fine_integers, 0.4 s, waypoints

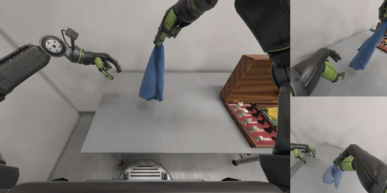R 483 -47 396, -2 48 -88, 100 6 1, 0, tips 12 40 125, 24 45 124, 5 50 126, -10 43 56, -22 42 51. L 494 147 252, -24 -59 -77, -93 37 0, 46, tips 14 -16 124, 24 -77 125, 7 -78 126, -10 -40 66, -21 -39 60. Base. Head 0 49. Camera 101 1 530, 66 0 -75, 0 -100 0
48290,-4731,39566,-18817,-19956,-4858,0,1232,4009,12534,2409,4478,12370,490,5000,12564,-991,4262,5613,-2181,4167,5081,49383,14669,25206,14137,-20919,5097,4609,1438,-1647,12439,2358,-7745,12548,671,-7766,12556,-975,-4002,6581,-2132,-3941,5985,0,0,0,-12,8505

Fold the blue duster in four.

48274,-4733,39580,-18813,-19962,-4856,0,1816,7051,11194,1967,3633,11953,519,3606,11835,-1002,4283,5599,-2146,4168,5071,49384,14664,25207,14135,-20918,5100,4639,1452,-1620,12440,2354,-7807,12547,667,-7773,12552,-979,-3993,6579,-2108,-3945,5992,1,-1,-1,-10,8504
